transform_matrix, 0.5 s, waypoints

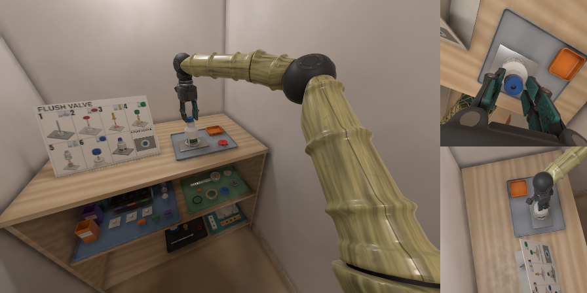R 855 89 172, 0 0 -100, 45 -89 0, 43. Base. Camera 139 -8 450, 84 -7 -54, -8 -100 0
matrix: 0.892 0.451 0.001 0.855 0.451 -0.892 0.003 0.089 0.002 -0.002 -1.000 0.172; gripper: 0.043
base: 0.000 0.000 0.000

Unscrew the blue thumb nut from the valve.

matrix: 0.830 -0.558 0.009 0.855 -0.558 -0.830 -0.002 0.090 0.008 -0.003 -1.000 0.172
